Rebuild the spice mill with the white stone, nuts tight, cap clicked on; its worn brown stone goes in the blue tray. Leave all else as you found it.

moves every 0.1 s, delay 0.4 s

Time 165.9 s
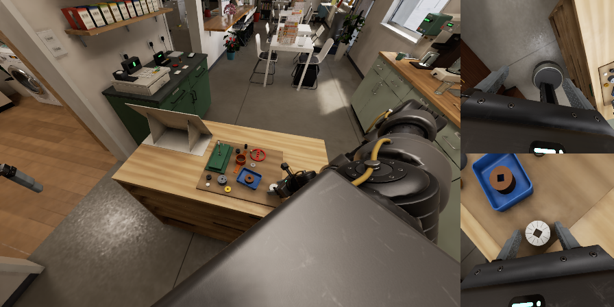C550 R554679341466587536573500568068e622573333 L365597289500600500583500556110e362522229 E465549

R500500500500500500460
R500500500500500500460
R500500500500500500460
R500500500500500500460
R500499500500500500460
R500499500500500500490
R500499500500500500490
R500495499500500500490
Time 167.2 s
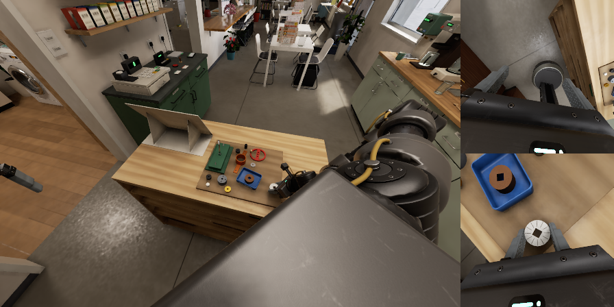C550 R554677341466587536573500568047e623572332 L365597289500600500583500556110e362522229 E465549

R463473526500505500500
R462474528500505499500
R462476528500506499500
R462477529500506499500
R460478529500506499500
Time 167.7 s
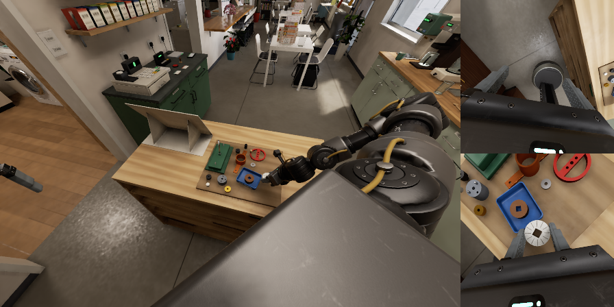C550 R540662351468586539578501562047e619568337 L365597289500600500583500556110e362522229 E465549

R460479529500505499500
R460481528500505500500
R460482529500506500500
R460482529500506500500
R459483528500505500500
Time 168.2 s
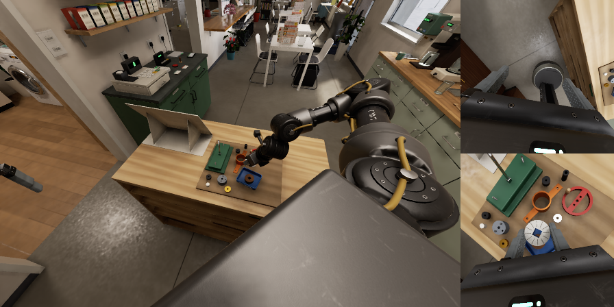C550 R520650366473587542584500555047e595565355 L365597289500600500583500556110e362521229 E465549

R462485526500504500500
R466487524501504500500
R471491521501504500500
R475494518500503500500
R481499514500502500500
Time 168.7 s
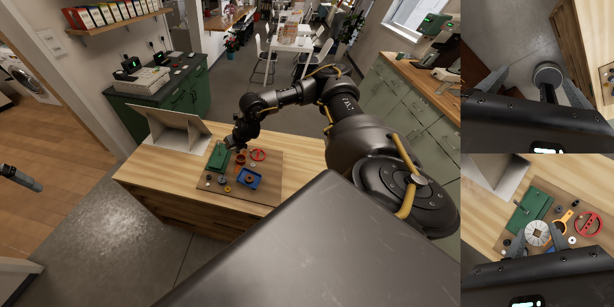C550 R497640383477587544589500546046e571559364 L366597289500600500583500556110e363521229 E465549

R486503510501502500500
R492505506
R497505502
hold
R501501499
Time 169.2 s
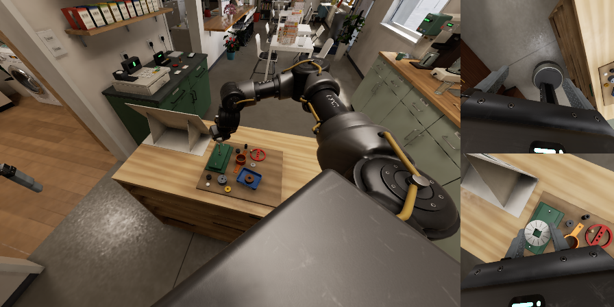C550 R487639390480587545591500541046e558559366 L365597289500600500583500556110e362522229 E465549

hold
hold
R501500500500503500500
R501500500500506500500e492497500
R501500500500506500500
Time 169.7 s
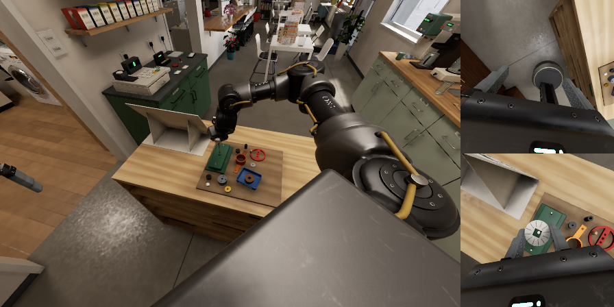C550 R486641391480586546591500541046e557560366 L365597289500600500583500556110e362522229 E465549

R500499500500504500500
R500500500
R500501500500501500500
R500502500
R500503500
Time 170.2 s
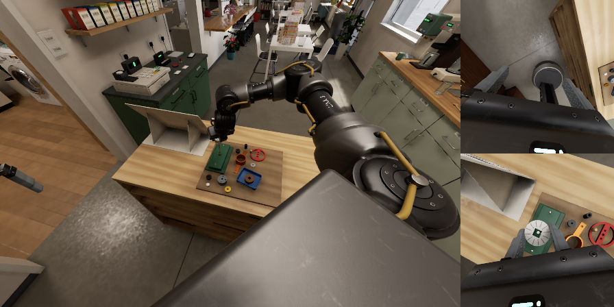C550 R486641391483587547594500534046e555559366 L365597289500600500583500556110e362522229 E465549

R500504500
R500507499
R501515499
R501524500
R500533500
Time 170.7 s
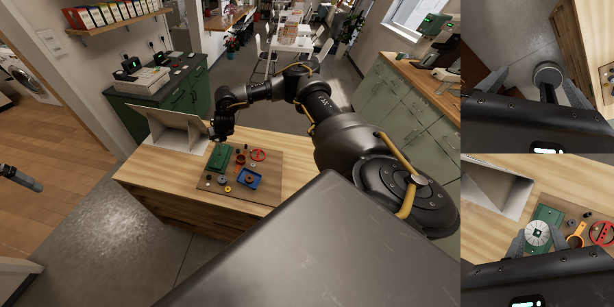C550 R486643391484587547594500533046e554560366 L365597289500600500583500556110e362522229 E465549

R500537500
R500536500e497520498
R500531499
R500524499
R501520499
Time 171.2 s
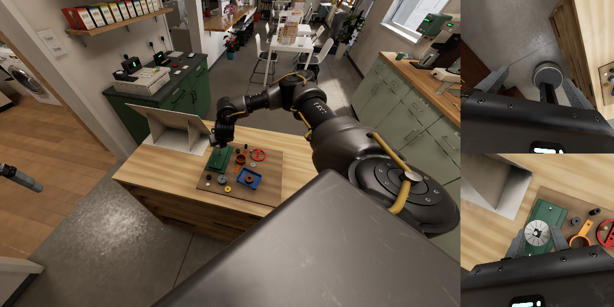C550 R486657391484587547594499533046e553569365 L365597289500600500583500556110e362522229 E465549

R500514500
R500510500
hold
R500501499
hold
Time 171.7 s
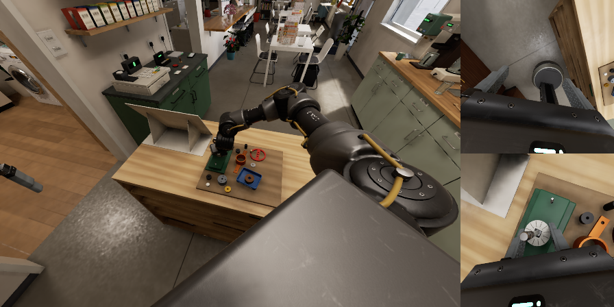C550 R486669391484587547594500533046e552577364 L365597289500600500583500556110e362522229 E465549

hold
R500500500500500500524
hold
hold
hold
R500498500
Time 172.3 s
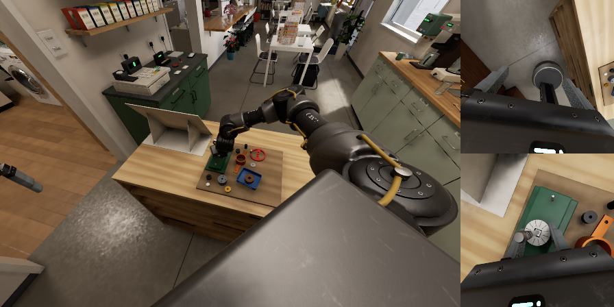C550 R486671391483587547594500533046e552577364 L365597289500600500583500556110e362522229 E465549

R500489500
R500479498
R501478491500499500500
R503483482500498500500
R504489469500497500500
